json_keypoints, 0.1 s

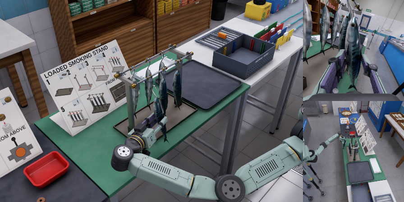R 757 150 151, -2 -100 -8, -96 -1 27, 39. Base. Camera 315 933 947, 41 -68 -61, -87 -50 -2
{"arm": {"points": [758.8, 269.9, 161.2, 785.2, 150.6, 143.3, 728.6, 150.2, 159.2]}, "base": [0.0, 0.0, 0.000]}

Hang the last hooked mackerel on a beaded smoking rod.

{"arm": {"points": [761.6, 268.1, 159.9, 786.1, 148.8, 142.7, 734.2, 148.2, 157.5]}, "base": [-0.1, 0.1, 0.000]}
